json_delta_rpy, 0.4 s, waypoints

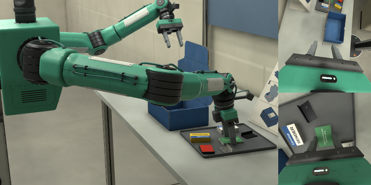R 701 -300 18, 18 -2 -98, -15 -99 -1, 51. L 706 223 280, 2 -62 -79, -100 -1 -1, 50. Base. Camera -36 -1608 602, 28 92 -27, 95 -30 -3

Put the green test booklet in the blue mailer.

{"right": {"position": {"x": -0.3, "y": 0.0, "z": 12.7}, "rotation": {"roll": -0.2, "pitch": -0.1, "yaw": 0.4}, "grip": 0.37}, "left": {"position": {"x": -0.5, "y": -0.6, "z": 0.0}}, "base": {"forward": -0.2, "left": 0.3, "turn_left": 0.0}}
